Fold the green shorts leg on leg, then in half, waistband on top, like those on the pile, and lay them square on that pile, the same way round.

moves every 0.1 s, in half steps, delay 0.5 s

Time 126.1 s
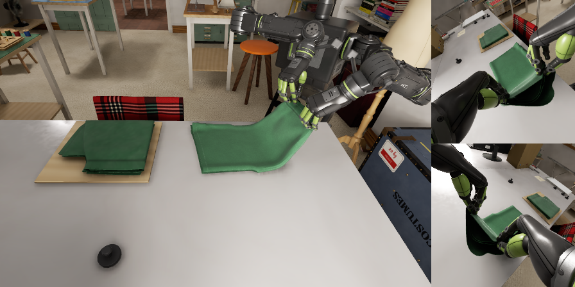C541 R573608435519596481417505444001t515540624i522553626m504560623r488558620l473552609e529564511 L580607404507596525600492503000t511452624i522447626m504440625r488442620l473449610e664585420

R494500501 B546467499
L498500500 B550464499
B551463499
B551463499
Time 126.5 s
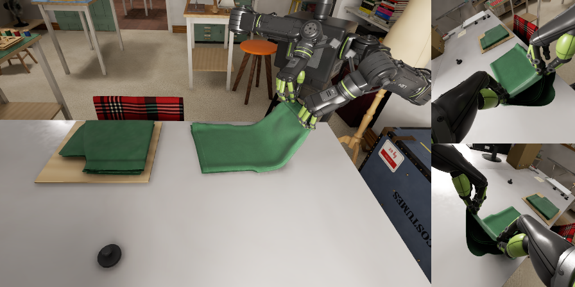C541 R567607434518597481417505444001t515541624i522553626m504560623r488558620l473552609e520564509 L574606403507597525600492503000t511452624i522447626m504440625r488442620l473449610e654585418

B549465499
B545467499
B539472499
Rt509529484 B531478499
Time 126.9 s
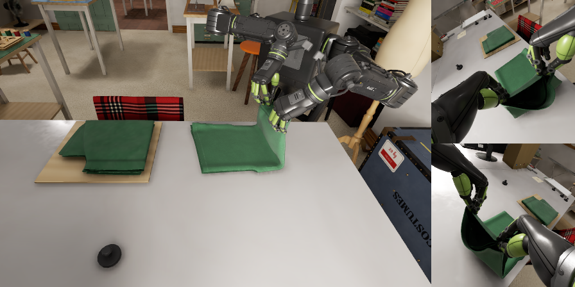C541 R541608428519596481417505445000t513541623i523553626m504560624r488558620l473552609e494564504 L548607398508596525600491503000t511452624i522447626m504440625r488442620l473449610e628585412

B521485499
B510492500
hold
hold
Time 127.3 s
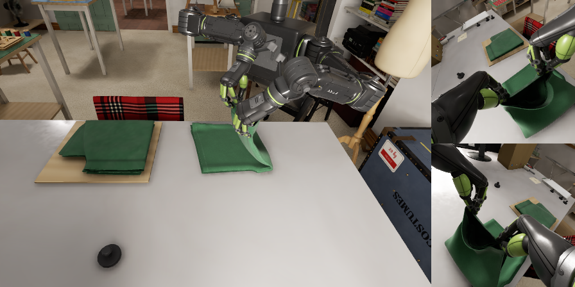C541 R516608423519596481417506445000t510545622i522551626m504562624r488558620l473552609e471564499 L523607392508596525600491502000t511452624i522447626m504440625r488442620l473449610e605585407

hold
hold
L494500501
hold
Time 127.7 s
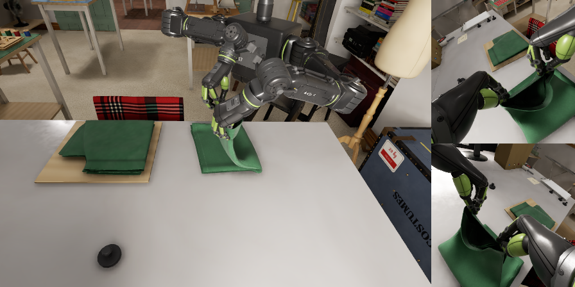C541 R507608422519596481417506445000t510545622i522551626m504562624r488558620l473552609e464564497 L513607391508596525600491502000t511452624i522447626m504440625r488442620l473449610e598585405

hold
hold
hold
hold
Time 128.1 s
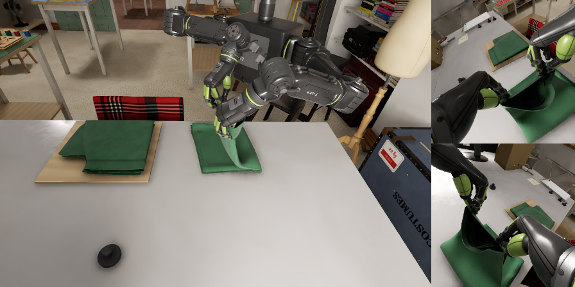C541 R508608422518597481417505445000t510545622i522551626m504562624r488558620l473552609e464564497 L514607391508596525600491502000t511452624i522447626m504440625r488442620l473449610e597585405

hold
R494500503 L494500503
R490506501500500498500 L490506501500500498500
R480512500502500496500 L482512500
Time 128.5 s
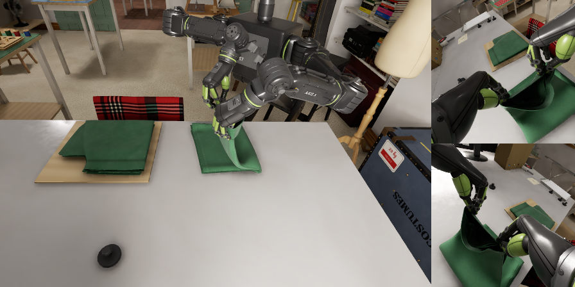C541 R507608422518596481417505445000t510545622i522551626m504562624r488558620l473552609e464564497 L514606391508596525600491502000t511452624i522447626m504440625r488442620l473449610e597585405

R472518499502500496500 L474518499500500496500
R468524500502500496500 L468524498502502496500
R468526498502500496500 L466526498502502496500
R468526498501502494500 L468526498500500496500
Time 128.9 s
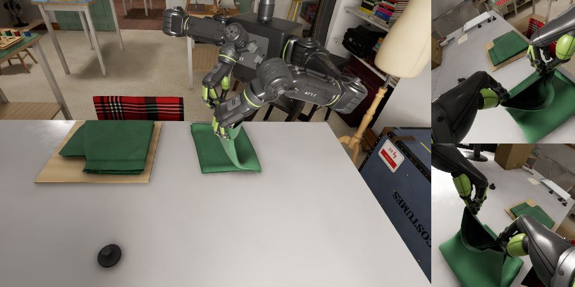C541 R506609421519596481417506445000t510545622i522551626m504562624r488558620l473552609e463565498 L513607391509596525600491502000t511452624i522447626m504440625r488442620l473449610e596585405

R470526499501502494500 L472526497500500496500
R470528499501500494500 L472528497500500496500
R470530497501500494500 L472530497499500494500
R472530499 L472530497502502496500
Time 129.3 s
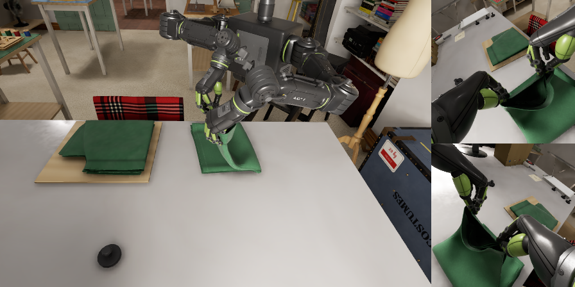C541 R500614420522596483417509445000t510545622i522550626m504562624r488558620l473552609e459569500 L507613390512596527599488501000t511452624i522447626m504440625r488442620l473449610e589586405

R474530499500500496500 L474530499502502498500
R476532499 L476532499500502498500
R476534499502502498500 L476534499500500496500
R478534498502502496500 L478534498
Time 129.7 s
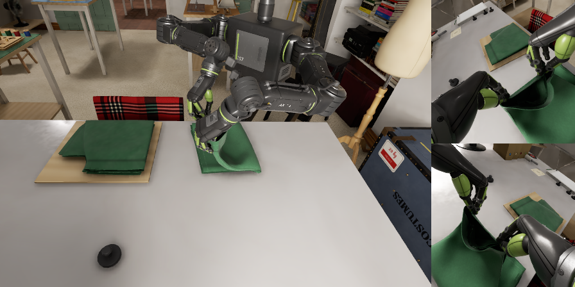C541 R494621419527595484417514446000t510545622i522550626m504562624r488558620l473552609e455574502 L500619388515595527599484501000t511452624i522447626m504440625r488442620l473449610e581588406

R478534498 L478534498500500498500
R478534500500502496500 L478534498500502498500
R478536500502502496500 L480534500500502496500
R480534500 L484534500500502498500
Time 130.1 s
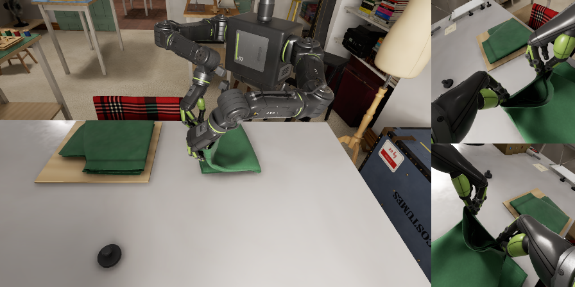C541 R488628418529595484417516447000t510545622i522550626m504562624r488558620l473552609e453578504 L495627388518594528598481500000t511452624i522447626m504440625r488442620l473449610e574590407

R486530500500502500500 L486530500500502500500
R490522501500502500500 L490522499
R494514503 L494512501498502500500
L498504502
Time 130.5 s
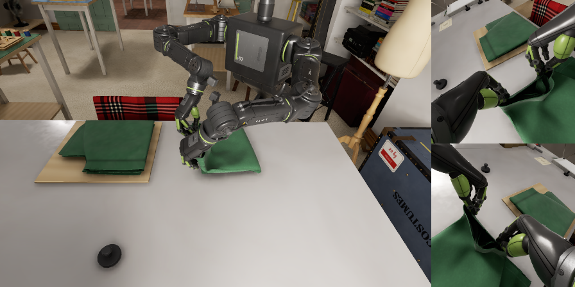C541 R484637417532594485417519448000t510545622i522549625m504562624r488558620l473552609e451583505 L490635387520594529598479499000t511452624i522447626m504440625r488442620l473449610e567593409

hold
hold
R496502502500502502500 L496500500500500504500
R490506501498502504500 L490504501499500506500
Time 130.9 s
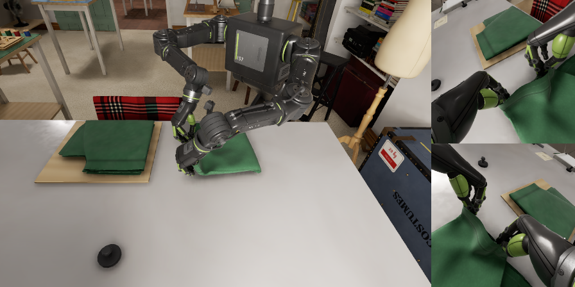C541 R481642417532594485416520449000t509545622i522549625m504562624r488558620l473552609e451586506 L487641386521594528598479498000t511452624i522447626m504440625r488442620l473449610e563595411

R488508501499500506500 L488506501499500506500
R486506504499500506500 L488506501499500506500
R486506504499500506500 L490506501499500506500
R488506501499500506500 L490506501499500506500
L494502501
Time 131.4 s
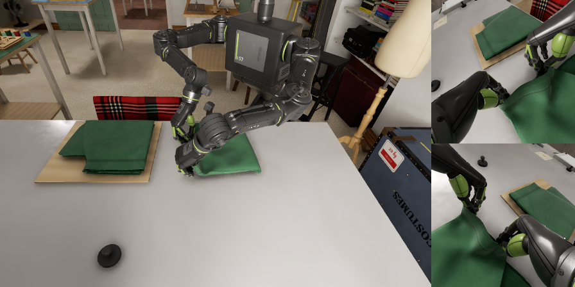C541 R480643417531594484416519450000t509545622i522549625m504562624r488558620l473552609e451586505 L487641386519594528598481497000t511452624i522447626m504440625r488442620l473449610e563596411

R496500502
R498498504
hold
hold
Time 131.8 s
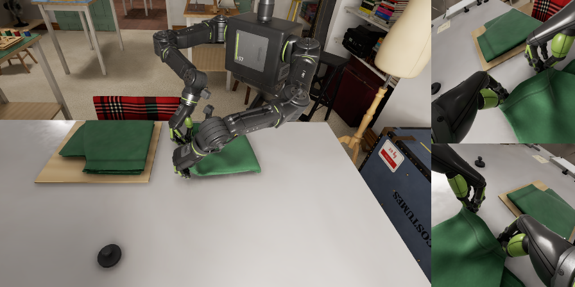C541 R478645417526595483415515449000t509545622i522549625m504562624r488558620l473552609e451587506 L484643386515595527599485498000t511452624i522447626m504440625r488442620l473449610e562597412

hold
R498498502t509525487i497481491l500501501 L500498502500500502500t508469484i496521490m501508497l500499500
R498498502500500502500t507510495i498494496m500497499r499502501l499506501 L498498502t506488494i498509496m501503499r500498501l500495500
R498498502498500504500t506492501i499509500m500500501r499505502l500510500 L498498502498500502500t504510500i498494499m500498500r500495502l499488500
R496498502498500504500t506485503i500514500m500501501l500508500 L496498502496500504500t504516500i499491499m500497500r500494502l500487500
R496498504498498504500t507483503i500515500l500506500 L498498500t505520500i498487499m500497500r500496501l500491500e504496500
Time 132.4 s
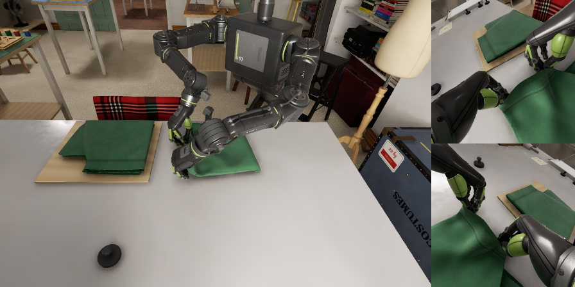C541 R477645417525595483415514449000t509545622i522549625m504562624r488558620l473552609e451587506 L483644386514595527599486498000t511452624i522447626m504440625r488442620l473449610e562598412

R496496504498498504500t504486502i500510500l500505500 L498498500498502504500t503516501l500495500
R495496507498500504500t501496500i500503500r500501500 L498496498t500506500i499497500
R495498509i500499500 L498498496498500504500t500500501
R495498511498500502500t499503500i500501500r500497500l500497500 L497496494
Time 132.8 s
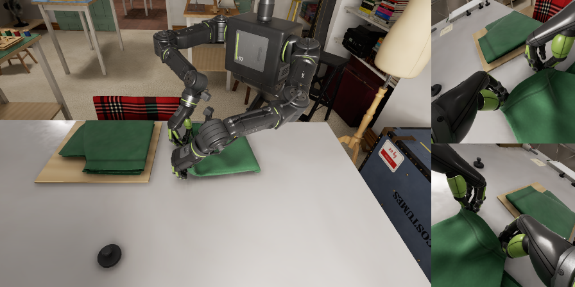C541 R476646417523596483414512450005t513540623i521556625m504563625r487562622l472561609e451587505 L483644385512596526599488498003t513458623i521443625m504439625r487438622l472439610e563598412

R493498511t500506499i500499500m500499500r500496500l500496500 L497498494500500502500
R495498511500500502500t500510498i500497499m500498499 L497496494500500502500
R495498511500500504500t500510498m500497499 L497498494t499499500
R497498510t500506498r500499500l500499500 L498496496498500502500
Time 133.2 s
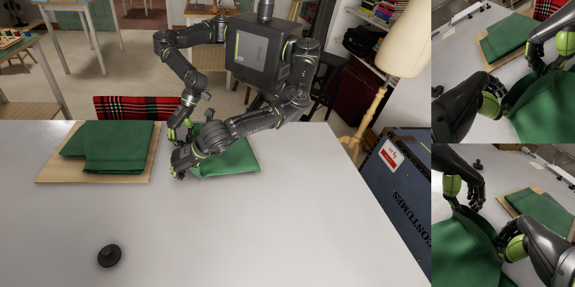C541 R475646417521596482415509449020t516529624i521565625m504563625r487564622l472566609e450587506 L482644384509596525600491497021t515472624i520436625m504436625r487436622l472434610e563598411

R497498508t500501500r500498500l500499500 L498496498
Rt500497501l500498500
Rt499496502i500501501
Rt499496501m500500501
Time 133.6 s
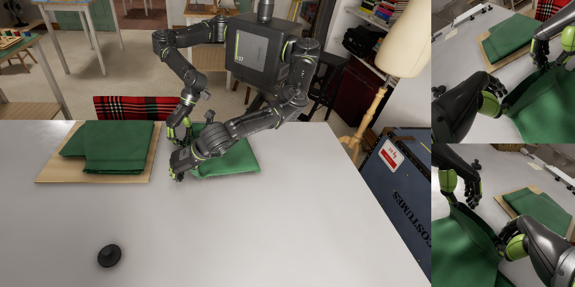C541 R474646419519597482414507449009t516538623i521562624m504561625r487560622l472562609e449586508 L481644382508596525600492498019t516470625i521436625m504436625r487436622l472434610e561597412

Rr500499500
Rl500499500
Rr500499500
Rt500499501
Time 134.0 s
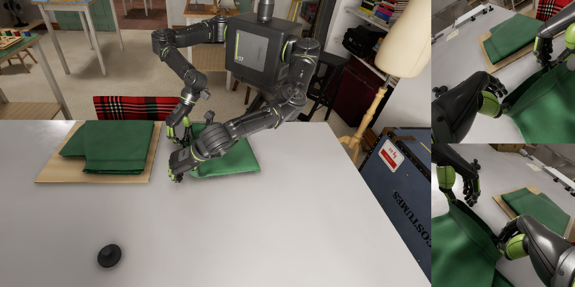C541 R473646420519597482414507449011t516535623i521563625m504560625r487558622l472560609e449586508 L481644382507597525600493498018t515470625i521436625m504436625r487436622l472434610e560597412

L500498502
R494496501498500504500 L496498500498500504500t499500499
R488494499497500508500m500499500r500499500l500499500 L488494499499500508500
R480492498496500515500 L479492496498500514500
R474490499494500517500 L473488497496500517500t498500500
R474484501494500517500t499497500m500503500r500504500l500503500 L473484497496500517500
R476474503496500517500t499496500i500501500m500504500r500508500l500507500 L476476499496500517500
R480466504498500514500l500507500 L482466502495500513500t501500500
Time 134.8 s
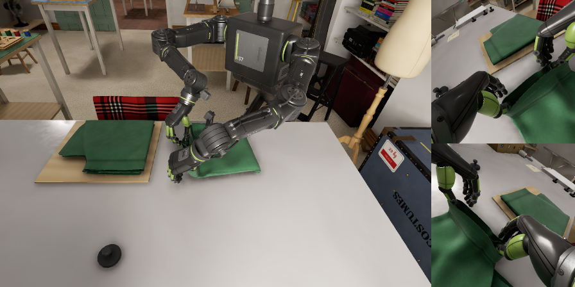C541 R472645420516597481414504449012t516534624i521563625m504560625r487557622l472559609e449586508 L480644381505597524600496498018t515470624i521436625m504436625r487436622l472434610e560597413

R487462506497500510500 L490460503497500510500
R492458505497500506500l501502500 L494456503497500508500
R501458508498500504500 L500458504499500506500
R510460513 L509460505
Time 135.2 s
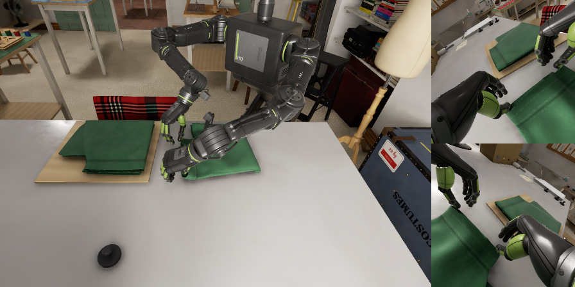C541 R466642419504597477415491449015t515532624i521563625m504562625r487560622l472561609e448583509 L473641380492597522600508498019t514470624i521436625m504436625r487436622l472434610e559598413

R516462518 L517464506
R520466520 L521466510
R523470522 L523468509e529488489
R523470524 L521470510e527488491
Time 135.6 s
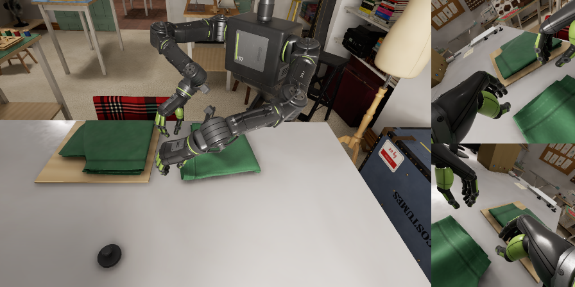C541 R464634420498597476415485449018t515530624i521564625m504563625r487564622l473566609e448578510 L472632380486597520599514497019t515470624i521436625m504436625r487436622l472434610e561596412

R523470524 L521470510e523490491
R525474521 L521474510
R520476518 L521476508
R516482514 L515480506
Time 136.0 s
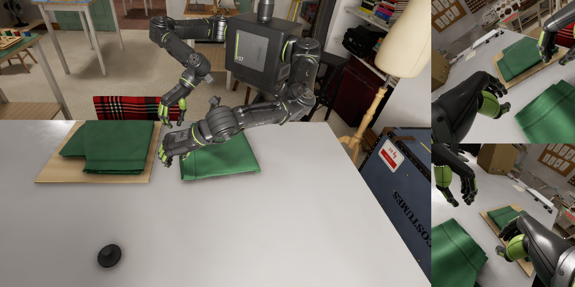C541 R468627424498597476415485449018t515530624i521564625m504563625r487564622l473566609e447574511 L476626381486597520599515497019t515470624i521436625m504436625r487436622l472434610e567594409

R509490509 L508488503
R505494506 L502494504
hold
hold
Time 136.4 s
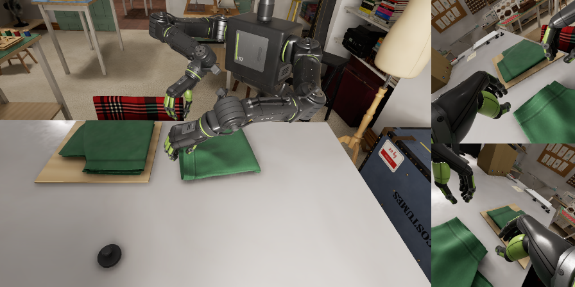C541 R473621428498597476415485449018t515530624i521564625m504563625r487564622l473566609e447571512 L480620382486597520599515497019t515470624i521436625m504436625r487436622l472434610e573593408

R513500507500502502500t500496500i500503500m500504500r500504500l500504500 L513498507500498500500t500505500i500496500m500496500r500495500l501495500
R527502511500504502500t500484500i500515500m500514500r500514500l500513500 L529502511t500517500i500484500m500485500r500483500l501485500
R548504517500508500500t500484500i500516500m500515500r500513500 L552504514498496500500m500485500l500486500
R565506521502512500500m500512500r500511500l500511500 L568506518498492500500m500488500l500489499
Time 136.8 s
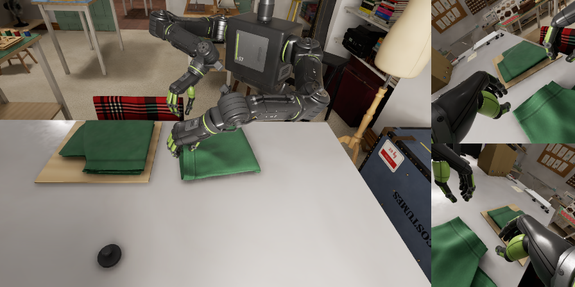C541 R474620429498597476415485449018t515530624i521564625m504563625r487564622l473566609e448570512 L481619382486597520599515497019t515470624i521436625m504436625r487436622l472434610e574592407

R573508524504512500500r500506500l500507500 L577506522498492498500
R573508526502512500500 L575506522500492498500
R569508526502512500500e548488458 L573506522500492500500l500499500e585498507
R569508526504512500500e556482458 L575506522498494500500i500499500
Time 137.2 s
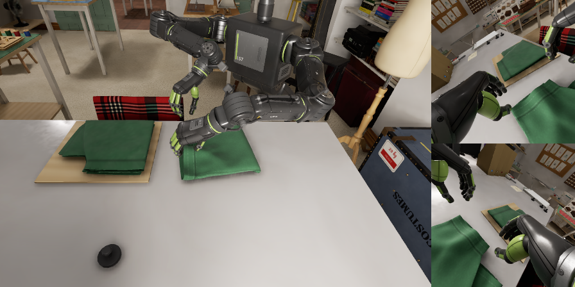C541 R480621431497597476414485452042t515518625i521575625m504575625r487575622l473576609e450570509 L487620384486597519599514499043t515482624i521424625m504424625r487423622l473422610e582594406

R571508524504514500500 L575506524498494498500
R573510524502514500500 L575508524500492498500
R571508524502512500500 L573506520500492498500
R569508526502512500500 L575506520498494498500
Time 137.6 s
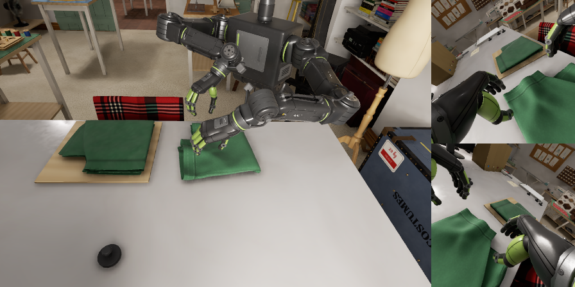C541 R495623436494597478410486460051t515514624i521580625m504580625r487581622l473583610e459569500 L504621388485598516599514506052t515487624i521420625m504420625r487419622l472418609e602595407

R571508526502512500500 L575506522498494498500
R569508522502510500500e565498471 L571506522498492500500
R554506518502508500500e556488480 L556504516500494500500
R534502514502506500500e539492488 L538502512500496498500
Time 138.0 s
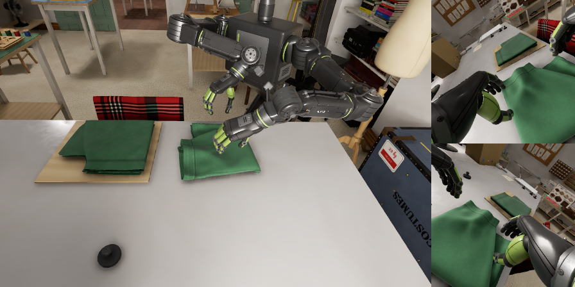C541 R511625441492598481406486468051t515514624i521580625m504580625r487581622l473583610e472569491 L520623393485598514599513511052t515487624i521420625m504420625r487419622l472417609e619594411

R515500508502504500500e519498494 L515500506
L502498504
hold
hold
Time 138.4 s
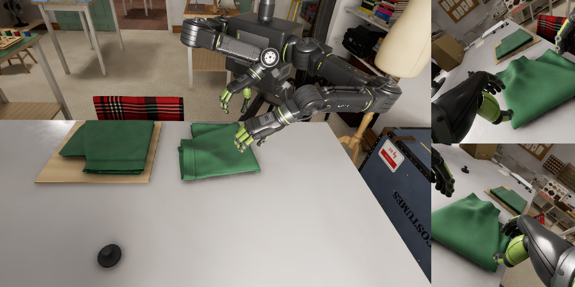C541 R525627445490598483404486476051t515514624i521580625m504580625r487581622l473583610e485569485 L535625396485598512598513516053t515487624i521420625m504420625r487419622l472417609e635590419

hold
hold
R500508500500498500500t500498500i500502500m500502500r500502500l500502500 L500506502500502500500t500502500i500498500m500498500r500498500l500498500
R502518498500496500500 L500518502500504500500
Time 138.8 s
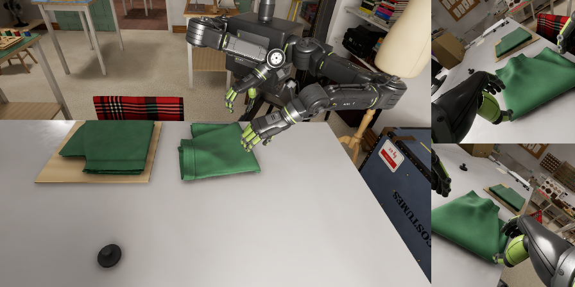C541 R527627446490598484403487477051t515514624i521580625m504580625r487581622l473583610e487568484 L537625397486598511598512516053t515487624i521420625m504420625r487419622l472417609e637590420

R502528496500494500500 L502528504498504500500
R501532494500492498500 L502534504498506500500
R501536494500490498500e496530496 L502536504500506500500
R501536494500492498500e495548494 L500536504500506500500
R500538496502494500500e495558494 L500536504498506500500
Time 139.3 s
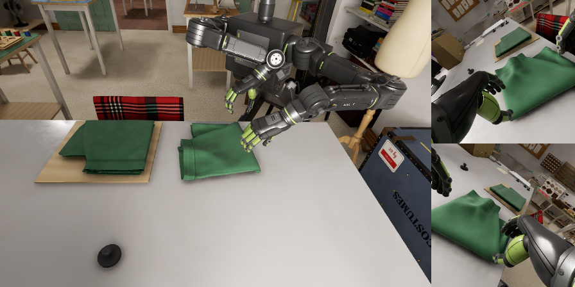C541 R527629446490598484404487476054t515512624i521581625m504581625r487582622l472585609e487569484 L537627397486598512598512515055t515488624i521418625m504418625r487418622l472416609e637590420

R498536498500494500500e496556496 L500538502
R498538500e496550498 L498538502500502500500
R498536502e498550500 L496536502e500512500
R496530502e496544502 L496530504
